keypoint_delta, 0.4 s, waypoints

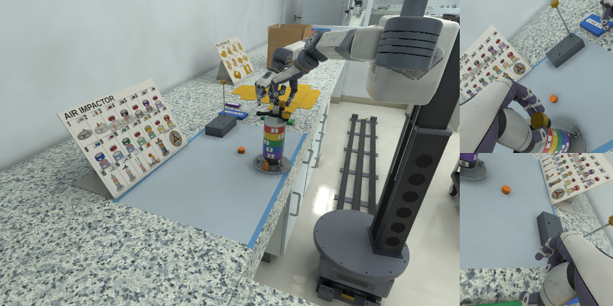R 166 454 1291, 0 100 0, -82 0 -57, 37, tips 15 11 125, 15 82 125, 6 44 74, -10 40 66, -21 39 60. L 183 337 953, 0 100 0, 89 -1 -45, 20, tips 15 -29 124, 23 -64 125, 6 -65 125, -10 -40 59, -21 -40 53. Base. Camera 567, 0 49 87, 100 0 0

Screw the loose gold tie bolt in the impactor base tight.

R500500500496500498503500503t500500500i500500500m500500500r500500500l499500500 L499500500475500495525499504t501484495i499507498m500508497r500499498l500499497 B500500500
